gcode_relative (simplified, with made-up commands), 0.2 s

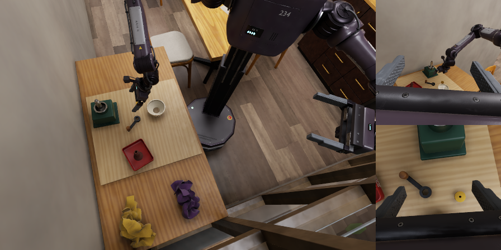R 373 -496 978, 22 -45 -86, -89 -45 1, 110. L 529 119 1463, -12 -99 -7, -99 12 7, 110. Base. Camera 818 -190 1852, -41 0 -91, -24 97 11

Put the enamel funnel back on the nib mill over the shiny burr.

T1 G91 G1 X-19.6 Y33.9 Z-13.9 A-0.2 B0.1 C7.9 S109.1
